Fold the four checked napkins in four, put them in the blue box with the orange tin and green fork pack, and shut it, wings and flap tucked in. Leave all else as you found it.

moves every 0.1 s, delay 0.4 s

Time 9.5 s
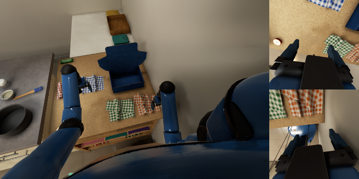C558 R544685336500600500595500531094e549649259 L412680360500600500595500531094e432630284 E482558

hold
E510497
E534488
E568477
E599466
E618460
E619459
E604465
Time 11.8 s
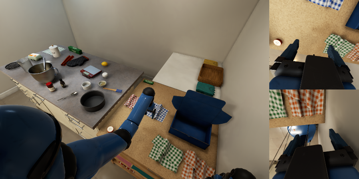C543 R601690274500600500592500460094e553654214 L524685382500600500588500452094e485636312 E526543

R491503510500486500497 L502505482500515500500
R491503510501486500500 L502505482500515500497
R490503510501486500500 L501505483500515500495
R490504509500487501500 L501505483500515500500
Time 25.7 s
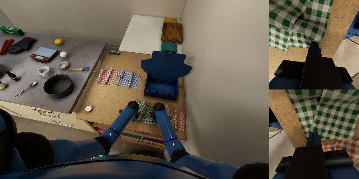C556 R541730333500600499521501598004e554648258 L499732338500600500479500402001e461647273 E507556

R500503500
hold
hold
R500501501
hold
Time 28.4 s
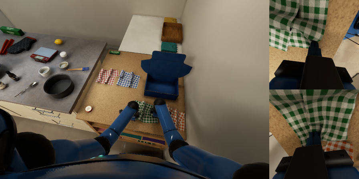C556 R543731343500600499521501598004e553645269 L499732338500600500479500402001e461647273 E507556

R499494487
R498495485500500500505
R498497484
R498499484
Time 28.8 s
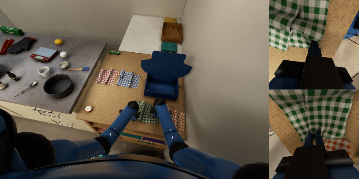C556 R543727341500600500521500598020e554647264 L499732338500600500479500402001e461647273 E507556

R498501487
R499501489
R499501492
R499502495
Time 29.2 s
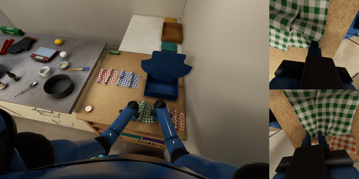C556 R542725334500600500521499598026e554648256 L499732338500600500479500402001e461647273 E507556

hold
hold
hold
hold
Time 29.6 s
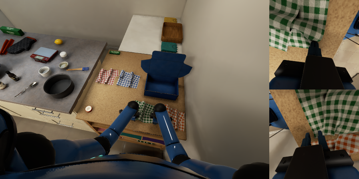C556 R542726330500600500521500598026e555649253 L499732338500600500479500402001e461647273 E507556

R501500502
R502500503500499500497
R503501505501498500500
R503503507502497500500
R503504506502497500500
R502505504501497500500
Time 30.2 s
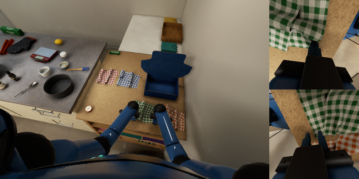C556 R542726330500600500521500598026e555649253 L499732338500600500479500402001e461647273 E507556

R501506502
R500506501
R500506500
R500504500
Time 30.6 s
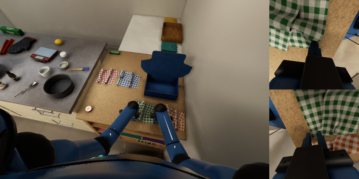C556 R543727332500600503517497599023e555649254 L499732338500600500479500402001e461647273 E507556

R500502500
hold
hold
hold
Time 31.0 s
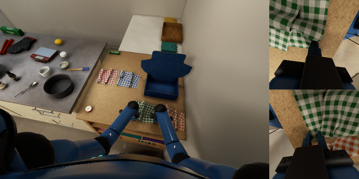C556 R543730332500600503515497599023e555649255 L499732338500600500479500402001e461647273 E507556

R500502500
R500504500
R500503501500500500497
R500502501500500500496
R500501501500500500508
hold
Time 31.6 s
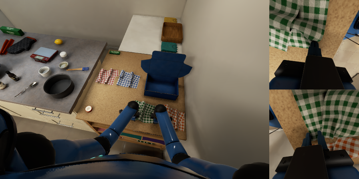C556 R543731332500600503515497599023e555649255 L499732338500600500479500402001e461647273 E507556

R500501500
R500502500
hold
hold
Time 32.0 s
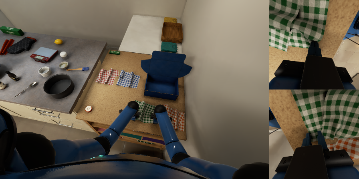C556 R543732332500600503515497599019e555648255 L499732338500600500479500402001e461647273 E507556

R500502500
hold
hold
R500503500500500500497
hold
R500502500
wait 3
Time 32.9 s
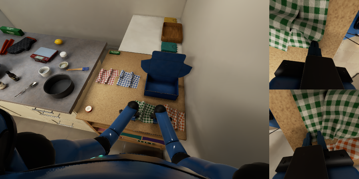C556 R543732332501600503515497599021e555649256 L499732338500600500479500402001e461647273 E507556

R500502500500500500496
hold
R501503501500500500496
hold
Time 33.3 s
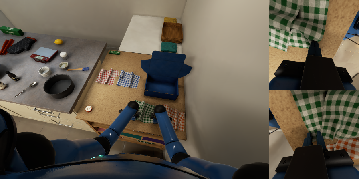C556 R543732332501600503516497599018e555649256 L499732338500600500479500402001e461647273 E507556

R500502500500500500497
hold
R501502501500500501497
hold
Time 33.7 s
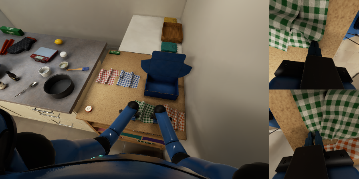C556 R543732332501600503516497599011e555649256 L500732338500600500479500402001e461647273 E507556

R500502500500500500507
hold
hold
hold
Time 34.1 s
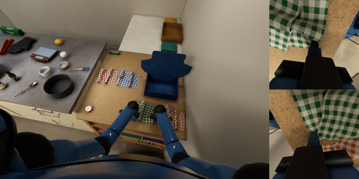C556 R543732332500600503516497599000e555649256 L500732338500600500479500402001e461647273 E507556

R501502499499500500495
hold
hold
R500503500
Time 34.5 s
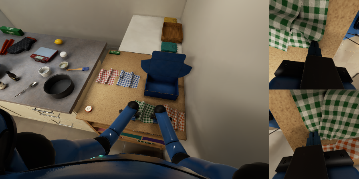C556 R543732332501600503516497599004e555649255 L499732338500600500479500402001e461647273 E507556

hold
R501502500
hold
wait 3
R500503499
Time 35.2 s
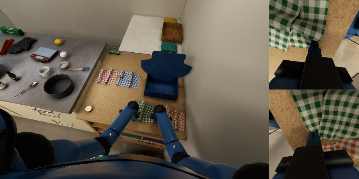C556 R543732332501600503516497599000e555648256 L500732338500600500479500402001e461647273 E507556

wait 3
R500500500
R500499500
R500496500
R501493500500500500510
R500492501500502500507
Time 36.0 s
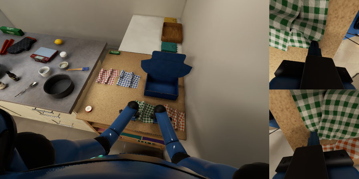C556 R543732332501600503516497599000e555648256 L499732338500600500479500402001e461647273 E507556

R500493502499504501512
R500494504499506501500
R499495507499508500520
R498496510499508500500
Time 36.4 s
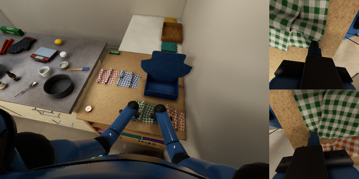C556 R543729332501600503517497598000e555649255 L499732338500600500479500402001e461647273 E507556

R498496512499507500506
R499497512499507501500
R499498511499506501500
R499499509499504500500
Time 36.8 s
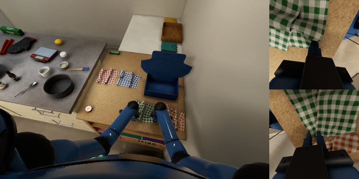C556 R543727335500600501527499596020e554648258 L499732338500600500479500402001e461647273 E507556

R500500506499503500500
R500501503
R500501501500501500503
hold
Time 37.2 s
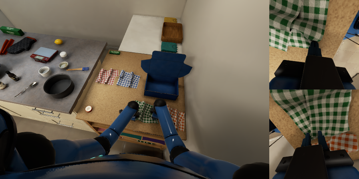C556 R542726339500600500536500593025e553647263 L499732338500600500479500402001e461647273 E507556

hold
hold
hold
hold
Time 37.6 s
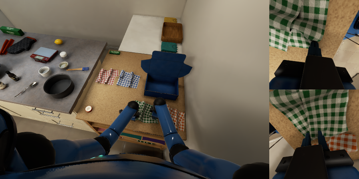C556 R542726340500600500538501593028e553647264 L499732338500600500479500402001e461647273 E507556

R501500502
R502501503
R502503504
R501505504
R501507503501499500500
R501507501
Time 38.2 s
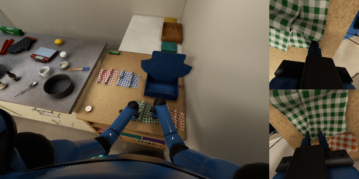C556 R542726341500600500538501593028e553646265 L499732338500600500479500402001e461647273 E507556

R500506500
R500504500
hold
R500501500
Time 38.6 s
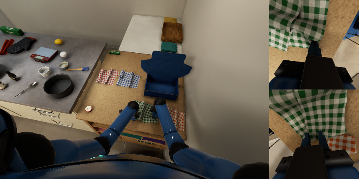C556 R543729342500600500537500593028e553646266 L499732338500600500479500402001e461647273 E507556

hold
hold
hold
R500502501
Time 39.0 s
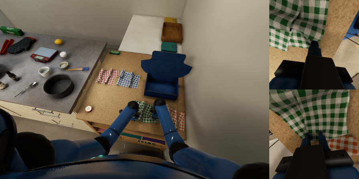C556 R543730342500600500537500593028e553646266 L499732338500600500479500402001e461647273 E507556

R500504501
hold
R500502500
hold
R500501500
R500501501500500500497
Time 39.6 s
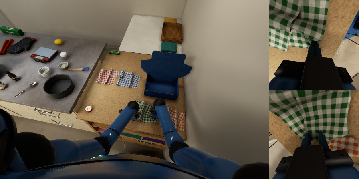C556 R543731342500600500537500593028e553646267 L499732338500600500479500402001e461647273 E507556

R500502501500500500509
hold
hold
R500501500
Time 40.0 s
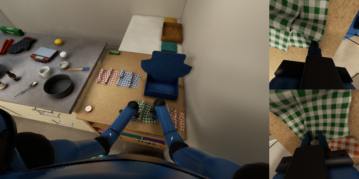C556 R543731342500600501537500593028e553646267 L499732338500600500479500402001e461647273 E507556

R500502500499500500496
hold
hold
R501502500500500500500
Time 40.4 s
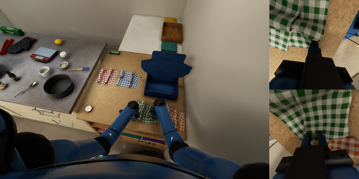C556 R543732342500600501537500593027e553646267 L499732338500600500479500402001e461647273 E507556

R501503500
hold
hold
hold
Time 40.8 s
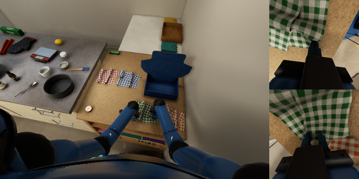C556 R543732342500600500537500593024e553646268 L500732338500600500479500402001e461647273 E507556

hold
hold
R500502500
hold
hold
R500503500
hold
hold
hold
R501502500
hold
hold
R500503500
hold
hold
R500502500
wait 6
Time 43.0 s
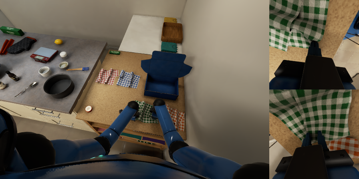C556 R543732342500600500537500593024e553646268 L499732338500600500479500402001e461647273 E507556

R500503500
hold
R500502500
hold
hold
hold
hold
hold
hold
R500503500
hold
R500502500
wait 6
R500503500
hold
R500502500500500500495
hold
hold
hold
R501503500500500500495
hold
R500502499499501501495
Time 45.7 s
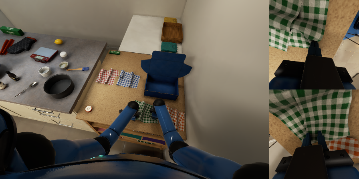C556 R543732342500600500537499593019e553646268 L499732338500600500479500402001e461647273 E507556

hold
R501503500500500500497
hold
R500502499500500500495
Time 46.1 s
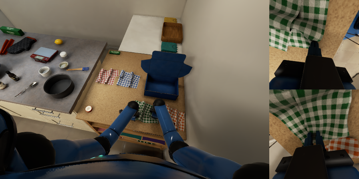C556 R543732342500600500537499593009e553646268 L500732338500600500479500402001e461647273 E507556

hold
hold
hold
hold
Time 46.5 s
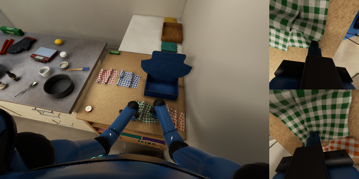C556 R543732342500600500537500593000e553646267 L500732338500600500479500402001e461647273 E507556

hold
R501503500
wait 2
R500499500
R500498500
R500495501
R501491500500500500510
R501490501
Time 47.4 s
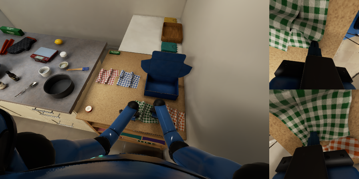C556 R543731342500600500537500593000e553646267 L500732338500600500479500402001e461647273 E507556

R501490502499500500540
R503490507499500500540
R505491511500500500540
R504495510500500500538
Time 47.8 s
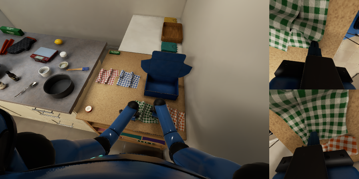C556 R543728342500600501537499593000e553646266 L499732338500600500479500402001e461647273 E507556

R502498506
R501501503
R501504501
hold
